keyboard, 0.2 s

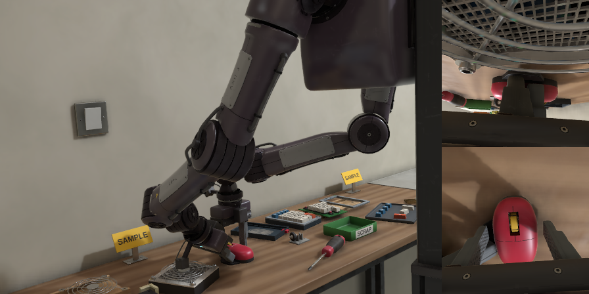R 4 432 1209, 0 100 -1, 69 0 72, 72. L -8 438 1160, 50 69 52, -72 -1 70, 0. Base. Camera 459, -1 13 99, 100 7 0

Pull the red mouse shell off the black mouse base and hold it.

R> f1 x7 L> z3
